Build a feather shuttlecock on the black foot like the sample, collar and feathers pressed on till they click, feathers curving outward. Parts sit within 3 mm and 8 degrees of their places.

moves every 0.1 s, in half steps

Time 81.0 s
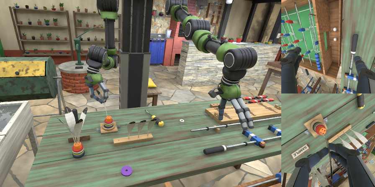C525 R453595433540584463589455495000t500493644i512507646m488509646e446569534 L589580378519591463490540591126t500575645i512426647m488426647e567506468

R502498511500534500500
R500498507500520500500
R500498503500510500500
hold
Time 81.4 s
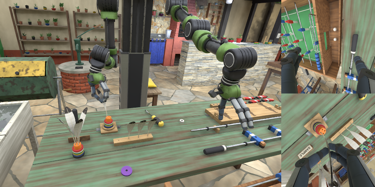C525 R453595434535584459588455484000t500493644i512507646m488509646e446569536 L589580378519591463490540591126t500575645i512426647m488426647e567506468

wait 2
Rt500507497i500493497m500493497
Rt500502499i500497499m500498499
Rt500499500i500501500m500501500
Rt500498500i500502500m500502500
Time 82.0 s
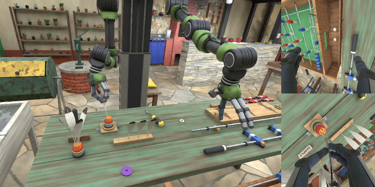C525 R453595434535584459588455484000t500492645i512508646m488509646e446569536 L589580378519591463490540591126t500575645i512426647m488426647e567506468

Rt500497500i500503500m500503500
R500500503t500496500i500504500m500504500
Rt500489500i500510500m500509500
hold
Rt500492501m500506501
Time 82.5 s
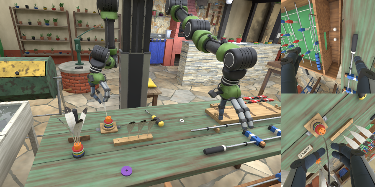C525 R453595434535584459588455484014t500485645i512515646m488516646e446569536 L589580378519591463490540591126t500575645i512426647m488426647e567506468

hold
R499498502
R498496503
R495488504i500501501
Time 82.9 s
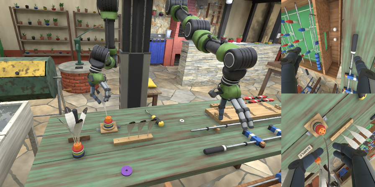C525 R453595434535584459588455484023t500479646i512519646m488520647e446569536 L589580378519591463490540591126t500575645i512426647m488426647e567506468

R488466504
R478444504500496500500
R472428498500488500500
R471426489500476500500
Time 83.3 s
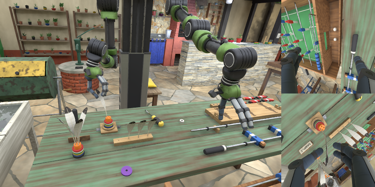C525 R449586434537584460588455487024t500479646i512520647m488520647e446569533 L589580378519591463490540591126t500575645i512426647m488426647e567506468

R477438477500458500500
R485456465500444500500
R499470456500434500500
R511482449500430500500
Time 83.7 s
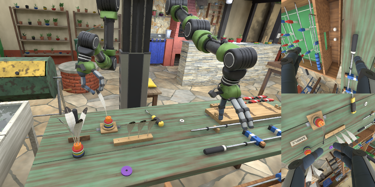C525 R448579428548584475588455516024t500479646i512520647m488520647e445569520 L589580378519591463490540591126t500575645i512426647m488426647e567506468

R533492443502428501500
R553500435504428501500
R574508430504430501500
R586514426504430501500
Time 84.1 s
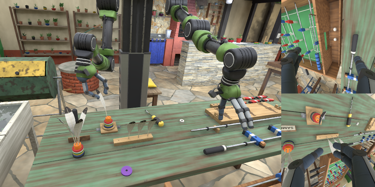C525 R455579418554584496576454546024t500479646i512520647m488520647e444566504 L589580378519591463490540591126t500575645i512426647m488426647e567506468

R592516425504430501500
R593518424507428500500
R593518424507428500500
R595518425506430502500
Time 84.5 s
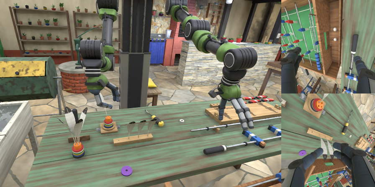C525 R473583404548584526546451574024t500479646i512520647m488520647e448559486 L589580378519591463490540591126t500575645i512426647m488426647e567506468

R596518426504430501500
R595518427504432501500
R587524436504436501500
R575532453504444501500
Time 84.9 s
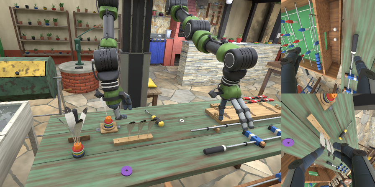C525 R488587392533583546514448584024t500479646i512520647m488520647e456547468 L590580378519591463490540591126t500575645i512426647m488426647e567506468

R553550481503460500500
R529566508501474498500
R506576529
R497576539
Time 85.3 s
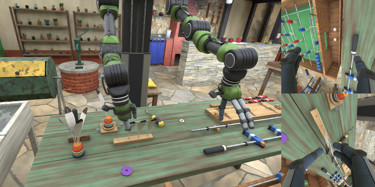C525 R493598393526582552500446584024t500479646i512520647m488520647e460542463 L590581378519591463490540591126t500575645i512426647m488426647e567507468

R494568540
R495558535
R496544527
R496530519
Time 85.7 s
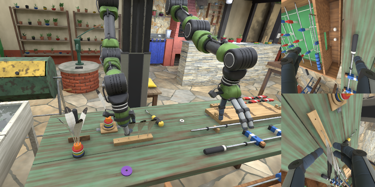C525 R492608398526582551500447585024t500479646i512520647m488520647e459547469 L589580378519591463490540591126t500575645i512426647m488426647e567506468

R498516510
hold
hold
hold
Rt500505500i500495500m500495500
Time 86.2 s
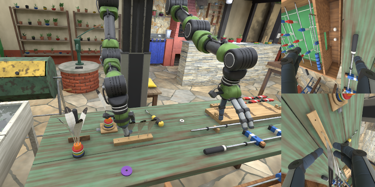C525 R492609399526582551500447585024t500479646i512520647m488520647e459548470 L590580378519591463490540591126t500575645i512426647m488426647e567506468

Ri500494500
Rt500506500i500494500m500494500
Rt500506500i500494500m500494500
Rt500506500i500494500m500494500
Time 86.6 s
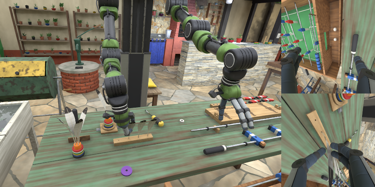C525 R492609399526582551500447585009t500487646i512513647m488513647e459548470 L590580378519591463490540591126t500575645i512426647m488426647e567506468

Rt500506500i500494500m500494500
Rt500506500i500494500m500494500
Rt500506500i500494500m500494500
R500496503t500503499i500497499m500497499
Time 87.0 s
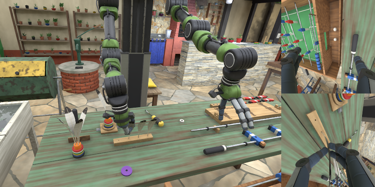C525 R492609399526582551500447585000t500492646i512508648m488508648e459548470 L590580378519591463490540591126t500575645i512426647m488426647e567506468

R500492503t500507496i500494497m500494497
R500488503t500511494i500490495m500491495
R496476502t500512493i500490495m500491495
R489464505498502499500t500513494i500489495m500490496
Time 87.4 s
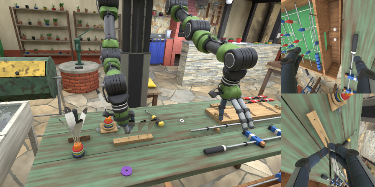C525 R491607399526582551500447585000t500493645i512507647m488507646e459548470 L590580378519591463490540591126t500575645i512426647m488426647e567506468

R471450506497506498500t500512494m500490496
R450442512493510495500
R425434516492514494500
R409432522490516493500
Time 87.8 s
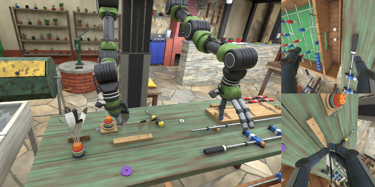C525 R485598400530583547503450586000t500493645i512507647m488507646e454552474 L590580378519591463490540591126t500575645i512426647m488426647e567506468

R400436530490516493500
R401446540492514494500
R408464555493510495500
R416480568
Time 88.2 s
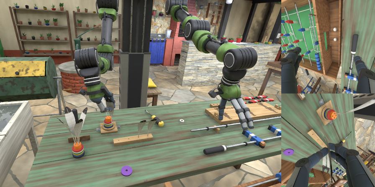C525 R468589405537584539510455589000t500493645i512507647m488507646e447558483 L589580378519591463490540591126t500575645i512426647m488426647e567506468

R433496575
R450502578
R474506572
R491508565
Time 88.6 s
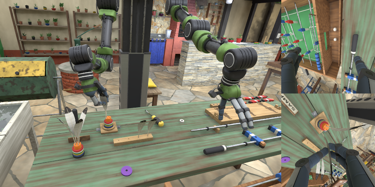C525 R458589419538584538510455589000t500493645i512507647m488507646e444563494 L589580378519591463490540591126t500575645i512426647m488426647e567506468

R500506549
R503504534
R503502520
hold
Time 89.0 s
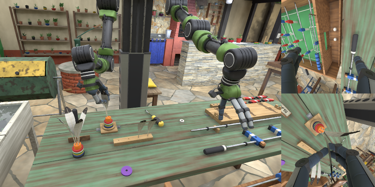C525 R458590424538584538510455589000t500493645i512507647m488507646e444565500 L589580378519591463490540591126t500575645i512426647m488426647e567506468

hold
R500498503
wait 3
R503502500
R504506501
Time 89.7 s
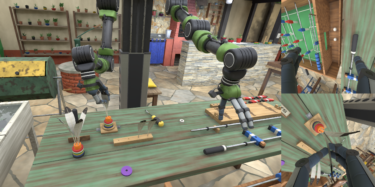C525 R458590424538584539510455589000t500493645i512507647m488507646e444565500 L589580378519591463490540591126t500575645i512426647m488426647e567506468

R504508501
R503510502
R500510503
R500512503
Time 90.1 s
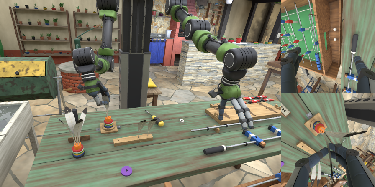C525 R459592424538584539510455589000t500493645i512507647m488507646e444565501 L589580378519591463490540591126t500575645i512426647m488426647e567506468

R500512503
R500512503
R500512503
R500512503
